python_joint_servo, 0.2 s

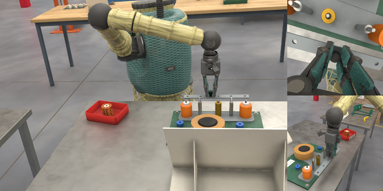R joints 128 20 63 101 -56 -74 90, 680 51 94, 0 -1 -100, -39 -92 1, 18. Torso joints 461. Camera 1928 -448 754, -89 14 -44, 20 97 -10
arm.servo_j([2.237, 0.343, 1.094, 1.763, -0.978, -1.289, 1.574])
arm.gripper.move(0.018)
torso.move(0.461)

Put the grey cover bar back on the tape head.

arm.servo_j([2.243, 0.349, 1.105, 1.658, -0.955, -1.366, 1.487])
arm.gripper.move(0.000)
